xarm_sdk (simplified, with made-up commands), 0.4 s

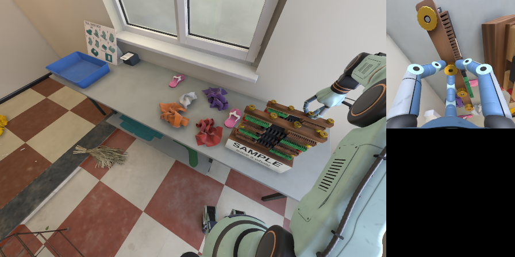R 553 -309 252, -1 0 -100, -32 95 0, 23, tips 0 -19 146, 17 9 145, -17 10 145. Base. Camera 42 220 774, 54 8 -84, 14 -99 0
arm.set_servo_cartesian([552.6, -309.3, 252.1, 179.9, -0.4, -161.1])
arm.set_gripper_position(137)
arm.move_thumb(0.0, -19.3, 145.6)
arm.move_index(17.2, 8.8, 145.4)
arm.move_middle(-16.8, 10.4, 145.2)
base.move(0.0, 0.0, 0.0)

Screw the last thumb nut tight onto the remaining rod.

arm.set_servo_cartesian([552.7, -309.5, 252.2, 180.3, -0.1, -216.1])
arm.set_gripper_position(47)
arm.move_thumb(0.0, -13.4, 142.5)
arm.move_index(7.7, 4.8, 141.9)
arm.move_middle(-9.8, 4.4, 141.2)
